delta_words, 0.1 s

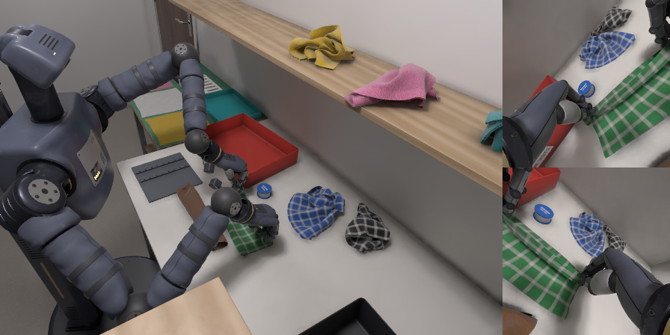R 39 732 623, 5 100 2, 85 -5 52, 0, tips 18 48 121, 19 58 126, 4 49 123, -13 48 121, -27 50 109. L -37 730 818, 6 100 2, -97 6 -24, 0, tips 13 -43 125, 24 -46 124, 6 -51 127, -10 -43 56, -22 -42 51. Base. Camera 1588, 1 62 78, 100 -1 0

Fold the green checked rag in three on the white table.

R left 6 down 5 near 2 tipnear 1 tipleft 2t502524486i501478490m500495497r500500500l500500500 L left 8 down 6 near 4 tipnear 1 tipleft 2 open 1t507461480i493515492m498519488r500500500l501500499 B500500500
